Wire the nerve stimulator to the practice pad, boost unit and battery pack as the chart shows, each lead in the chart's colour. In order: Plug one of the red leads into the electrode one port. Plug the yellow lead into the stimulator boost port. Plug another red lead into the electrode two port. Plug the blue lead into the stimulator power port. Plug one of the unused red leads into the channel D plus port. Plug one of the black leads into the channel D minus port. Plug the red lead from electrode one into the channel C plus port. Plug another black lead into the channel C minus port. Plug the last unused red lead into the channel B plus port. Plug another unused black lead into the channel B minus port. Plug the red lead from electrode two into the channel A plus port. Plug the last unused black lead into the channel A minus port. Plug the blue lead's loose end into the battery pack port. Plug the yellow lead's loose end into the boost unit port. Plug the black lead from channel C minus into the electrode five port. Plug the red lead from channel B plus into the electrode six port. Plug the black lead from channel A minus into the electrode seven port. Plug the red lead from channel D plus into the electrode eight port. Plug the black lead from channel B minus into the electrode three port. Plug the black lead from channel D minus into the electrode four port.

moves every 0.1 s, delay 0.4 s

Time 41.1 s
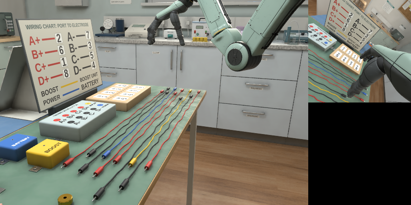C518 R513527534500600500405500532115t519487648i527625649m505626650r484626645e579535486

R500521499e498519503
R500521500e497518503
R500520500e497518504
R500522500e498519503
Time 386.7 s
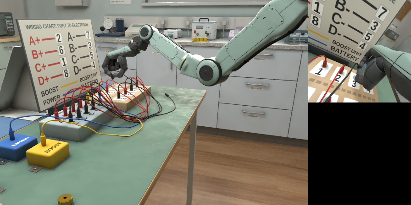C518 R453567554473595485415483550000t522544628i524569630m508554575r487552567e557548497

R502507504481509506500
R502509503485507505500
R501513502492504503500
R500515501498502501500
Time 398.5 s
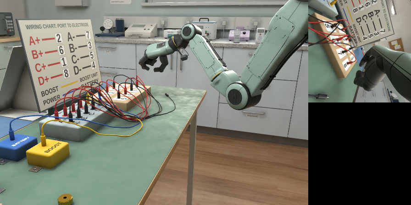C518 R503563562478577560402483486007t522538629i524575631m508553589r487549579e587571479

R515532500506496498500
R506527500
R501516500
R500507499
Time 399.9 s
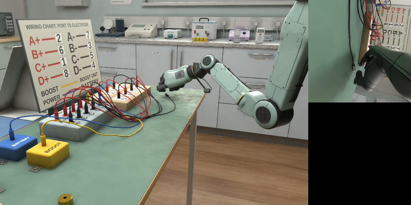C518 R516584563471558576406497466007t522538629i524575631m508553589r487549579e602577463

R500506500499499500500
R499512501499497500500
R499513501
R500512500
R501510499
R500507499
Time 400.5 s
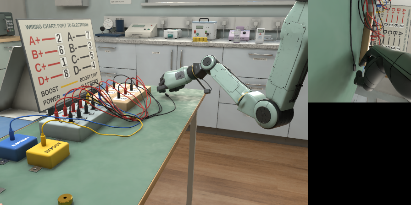C518 R516586563469559575407497464007t522538629i524575631m508553589r487549579e602577463

R500505499
Rt501499500
hold
hold
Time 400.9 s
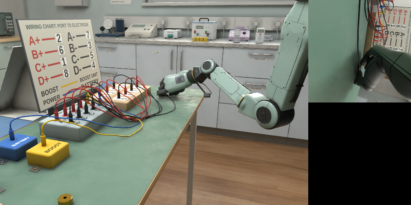C518 R516589563469559575407496464007t521538628i524575631m508553589r487549579e602577462

R500505499t501503500i500497500
Rt501504500i500495500
hold
Rt501503501i501495500
Ri501495500
Rt500502501i501494500
Rt500503500i501494499
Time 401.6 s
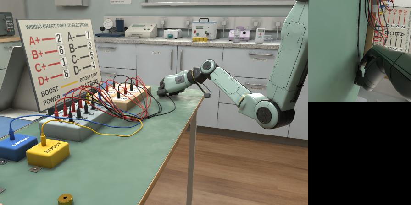C518 R516589563468559575407496464003t522541628i524573631m508553589r487549579e602577462

Rt500504499i501494499
Rt501502498i501496498
Rt502508495i502490494m500500497r500500497
Rt502514492i503484491m500500496
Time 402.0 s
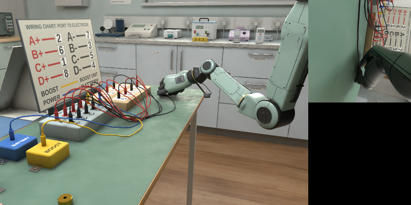C518 R516589563468559575407496464000t522543629i524571632m508553589r487549579e602577462

Rt502515491i503483490r500500496
Rt502516492m500500496r500500497
Rm500500496r500500497
Rm500500496r500500497
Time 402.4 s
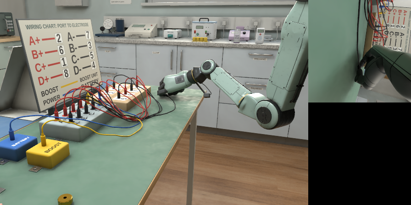C518 R516589563468559575407496464000t522544628i524569630m508553587r487549578e602577462

Rt503515491m500500496r500501497
R501510499i499483490m500500496r500501497
hold
Rm500501497r500501497
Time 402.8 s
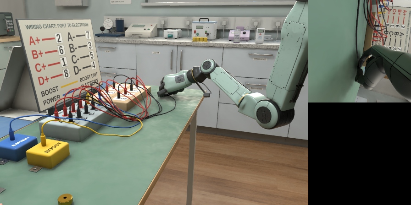C518 R515589563468558575407496464000t522545628i529569631m508553582r487549574e602577463

R501508499
hold
Rt504516491r500501499
hold
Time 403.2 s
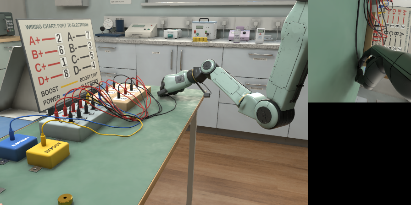C518 R516589563468558575407495464000t522544628i527569630m508553578r487550570e602577462

hold
hold
hold
R501506499
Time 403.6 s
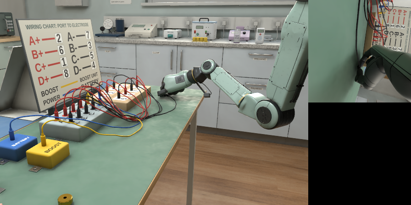C518 R516589563468558575407496464000t522544628i527569630m508554576r487551568e602577462

R501505499
R501503500
R501500500
R501493498
R501481496t504515492i501485492
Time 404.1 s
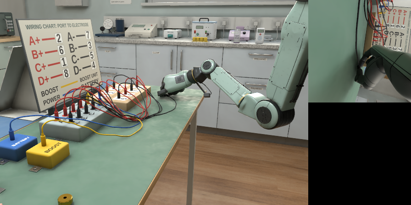C518 R516589563468559575407496464000t522544628i527569631m508554576r487551568e602577462

R496470495498501501500t503511494i500489494m500501499r499501499
R489462497495503501500t502507496i498492496
R482461500489506502500t502509495i497490494
R477465504482510504500t502507496i499493496
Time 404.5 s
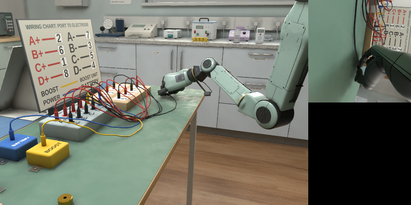C518 R516583562469559574407496464000t523544629i530568631m508554576r487552568e602577463

R473469506478512505500t502508496
R471470508476513505500t502510495i501492496
R470471508475514505500t502512494i502490495
R470475509475514506500t501513493i502489494m500499501
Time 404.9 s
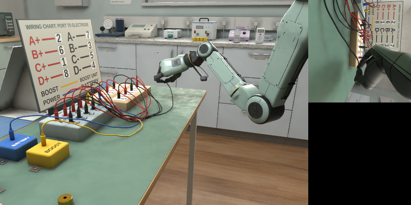C518 R508567562474572564404486477000t524543629i524568630m508555575r486552567e594574473

R470479509476514506500t502515492i503487493
R471484509476514506500t502516491i503485492
R471489508476514506500i503484491
R472494508476514506500t500512494i501487493r501499501
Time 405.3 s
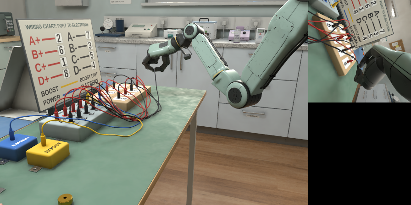C518 R496557565479588541403476501000t524544629i524568631m508554575r486552567e580564489

R473499509476513506500
R483502506485509504500t501513494
R495502501495503502500t501513493i503486492
R500501498t501514493
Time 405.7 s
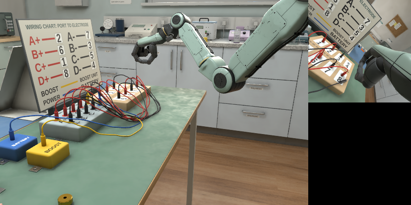C518 R483552567477597511408475532000t524550626i525563628m508554576r486552567e570554500

Rt501513492
Rt500509495i502490494m500501497r499501497
Rt500505497i502494497m500500498 B500500500
R501501499503497500500t500502497i501497497m500500499r500500499
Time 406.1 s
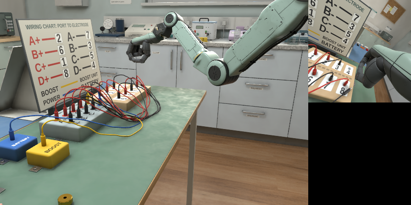C518 R479552568474597499412477542000t524550627i525563629m508554576r487551568e567550503

R502502498508492499500t499494499i499505499m500499506r500498506
R504503498513487499500t499486502i498514501m500499509r501497511
R505505497516483499500t499485503i498515502m500499513r500498507
R506506497518481499500t499491502i498510502m500499509r500499507
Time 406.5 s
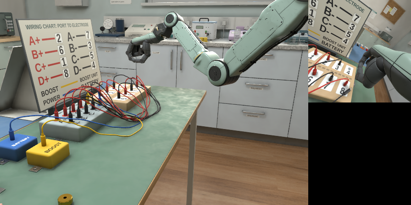C518 R479552568474597501411476538000t523549626i527563629m508554574r486552566e567551503

R506506497520480499500m499500506r500499505
R506506496521479499500i499500500
R506507497521479499500t500501500r500500502
R507508498520479498500i500499500
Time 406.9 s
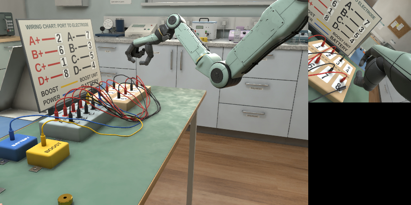C518 R481554568474595517405472511011t522535629i524578631m508552587r486549575e570553501

R507507498520479498500i500499500
R506507498520478498500
R505508498520479498500
R505519498518482499500t501501500
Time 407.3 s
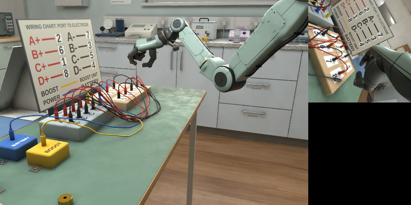C518 R483556568466587537407476472011t522535629i524578631m507552589r486548580e573556499

R506535498514485499500
R504539499509490499500
R501533500
R500521500
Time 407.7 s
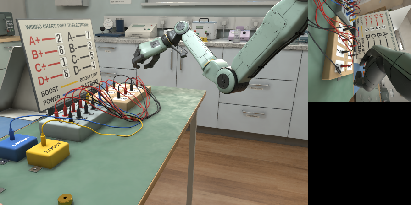C518 R486562568453573549422493437010t522536629i524577631m507552589r486549580e576558498

Ri500499499
Ri500498499
Ri500497499
hold
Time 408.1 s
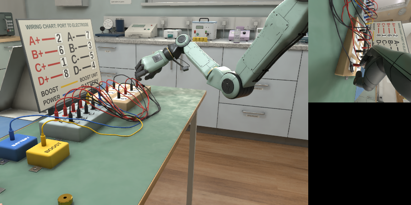C518 R486574568450571550426497432010t522536629i524578631m507552589r486549580e579561495

Ri500498500
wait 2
R500507500
R500513500501500500500
R500515500
R500513500
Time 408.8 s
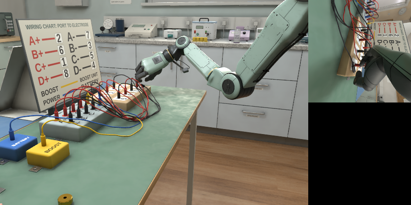C518 R486574568451571550426497433009t522536629i524576630m507552589r486549580e579561495

R500511500
R500509500500500500500
hold
R500506499i499500500m501500500
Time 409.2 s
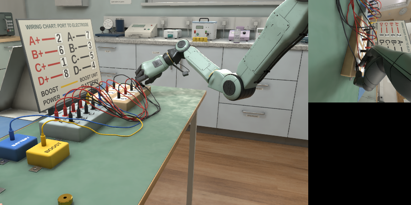C518 R486579568450570551426497433008t523536629i524575630m507552589r486549580e580562494

hold
Rm500500501
Rt501501501i500498500
R499506500t501504500i501495500
hold
Ri501495500
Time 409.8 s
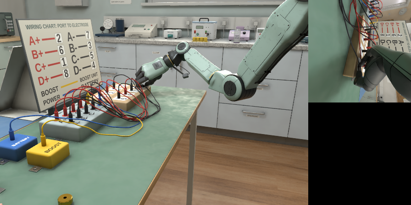C518 R486580568450570551426496433008t522537628i524575630m508552590r486549580e580563493

Ri500495500
Rt500502500
Rt500502500i501495500
Rt500503501i501495500
Rt500503501i501495500
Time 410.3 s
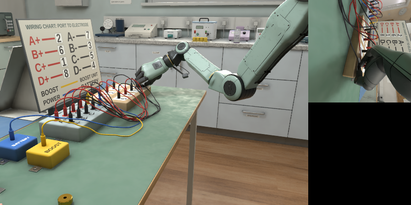C518 R486580568450570551426496432003t522540628i524572631m508552590r486549580e580562493

Rt500499500i500499500m500500499
Rt501506497i501493497m500500498r500500498
Rt502513493i503487493m500499496r500500496
Rt503517491i504482490
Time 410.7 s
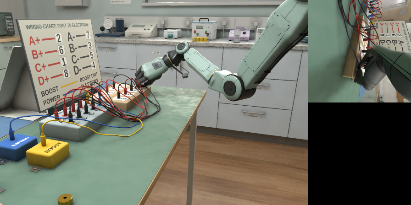C518 R486580568450570551426496432000t522543629i524570631m508552590r486549580e580562493

R501507500t502516491i503483491m500500496r500500496
Rm500500496r500500497
Rm500500496r500500497
R501508500t503516491m500500496r500501497
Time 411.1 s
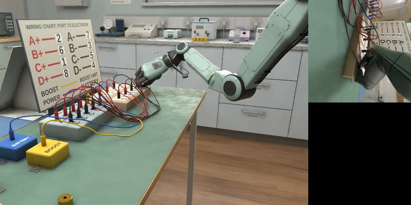C518 R486580568450570551426496432000t522544628i525569630m508552587r486549576e580562493

Rm500500496r500501497
hold
Rm501500496r500501497
hold
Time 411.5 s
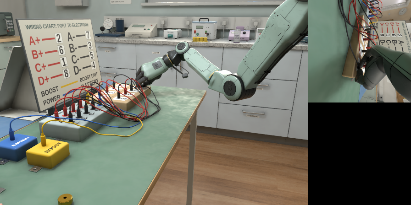C518 R486579568450570551426496433000t522544628i525569630m508552583r486549573e580562493

hold
Rm500501497r500501499
hold
hold
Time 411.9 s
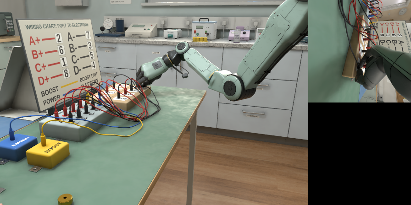C518 R486579568450570551426496432000t522544628i525569630m508553578r486550568e580562493

R502506501
R502505501
R501502500
R501499500
R501493501
R501486501t502516492i502484491
R501480501t502511494i501488494m500500499r500501499
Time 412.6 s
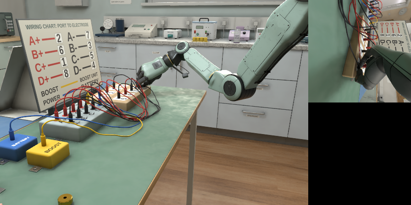C518 R486579568450570551426497432000t522544629i526569631m508555576r486551568e580562493

R500476502t501508496i501491496
R492475505500504500500
R483479509500508500500
R476487511500511500500m500500501
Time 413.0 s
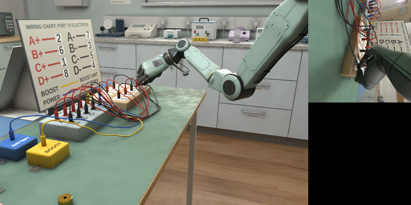C518 R487575568451571551426497433000t522544629i524569631m508554576r486551568e580561495

R473495512500513500500t502510495i502490495
R471500513501513500500t502511494i502488494
R470503513501512501500t502513493i502487492
R470504513501511501500t502515492i502485491
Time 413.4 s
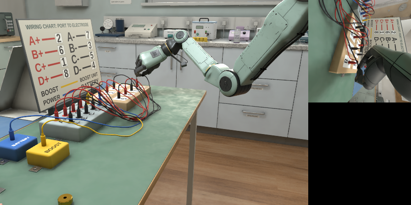C518 R481565572456571555420497441000t522544629i525568631m508554575r486552567e574558498

R470506512501510500500t503517491i504484490
R472507510501509500500t503518490i501483489
R476506509501508501500
R482505507500506501500t504519489
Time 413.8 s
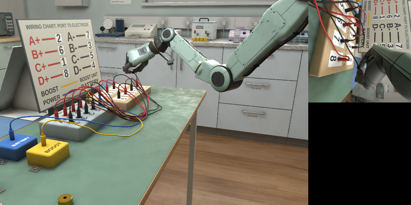C518 R468565578467571562410497456000t522544629i527568631m508554576r486552567e566553498

R486504505500505501500
R493503503
R498502501501501500500
Rt504517490i503485491
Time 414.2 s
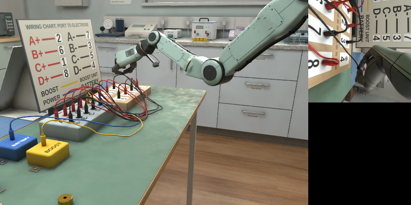C518 R458567583474571566406497467000t521543630i525568631m508554576r486552567e559547500

R500501499t503513493i502489494m500500499
Rt503509495i502492496
hold
hold
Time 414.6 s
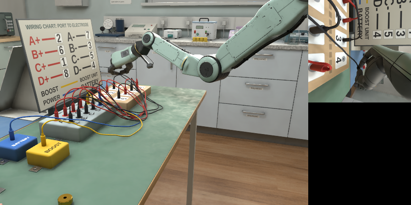C518 R456568584477571567405497470000t521543630i525568631m508554576r486552567e557546500

hold
hold
R501500497496502501500
R502500495491504502500
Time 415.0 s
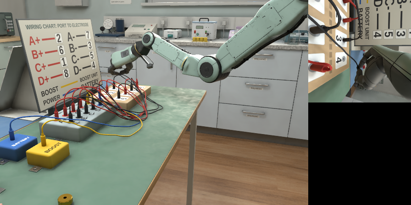C518 R456568584476570567405496470000t522543630i525567631m508554575r486552567e557546500

R502499495488507503500
R503499494485508504500
R504499492482509505500
R505500491480510505500
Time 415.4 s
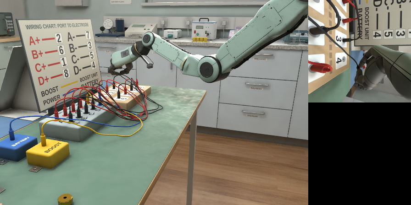C518 R456568583477574563404493473000t522543630i525567631m508554575r486552567e557546500

R505500491480511505500
R504500492480511505500m500500501
R503501494480511504500t501511494i501491495
R502501497480510505500t502510495i501492496
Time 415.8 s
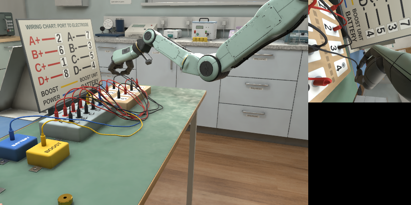C518 R458568579479586547402483488000t522543630i525567631m508554575r486552567e558545501

R502501499480510505500t502510495
R502501499480510505500t502511494i502491495
R501501499481511505500t502510495i501492496
R501501500481511505500
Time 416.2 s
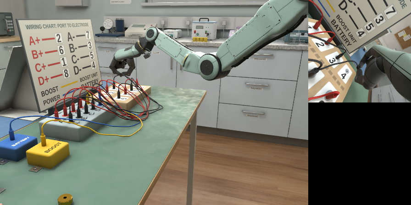C518 R459569575479595523403476511000t522543629i525568631m508554576r486552567e558544504

R501501500480510505500
R501502499480510505500
R501504498481511505500
R501505498481511505500
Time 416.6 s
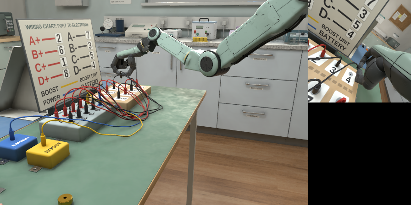C518 R460569574473596497409476533000t522543630i525568631m508554576r486552567e559542507

R500504499480511505500
R500504500480510505500
R500504501483509505500
R500504500485509504500
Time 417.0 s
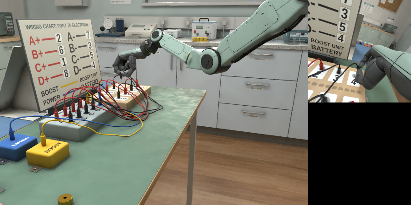C518 R460570573464590474418483554000t522543630i524568631m508554576r486552567e561541509

R499507499490506503500
R499510499495503501500
R499508499
hold
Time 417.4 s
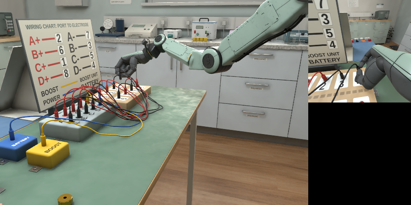C518 R459571572452575455429497570000t522544629i524568632m508554576r486552567e563541511

hold
hold
hold
hold
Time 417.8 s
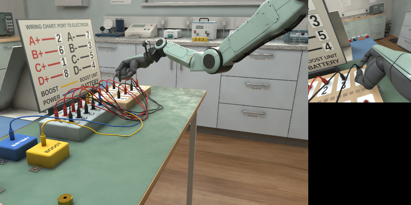C518 R459573572450572452431500572000t522544629i524568632m508554576r486552567e563541511

hold
R500501501496500502500
R500502501493500503500
R500503502494500503500
R500503501497500502500t501509495
R501503500
